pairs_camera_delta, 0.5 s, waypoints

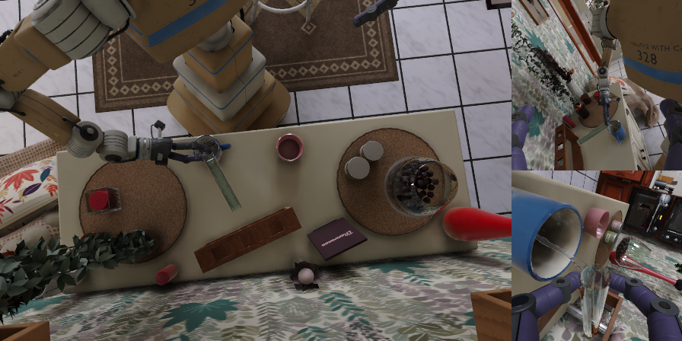R -140 -47 981, 93 6 37, 36 -34 -87, 23, tips 0 -22 145, 0 17 146. L 149 -290 568, -91 30 27, -14 -85 50, 126, tips 0 75 146, 0 -74 147. Camera 1104, -1 -10 -99

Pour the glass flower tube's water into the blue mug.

R: position x=+0 y=-1 z=+0 rotation rx=-3.8 ry=+0.1 rz=-1.5 grip=-15 thumb thumb_x=+0 thumb_y=+24 thumb_z=-10 index index_x=+0 index_y=-34 index_z=-18 | L: position x=+0 y=+0 z=+0 rotation rx=+0.0 ry=-0.1 rz=+0.0
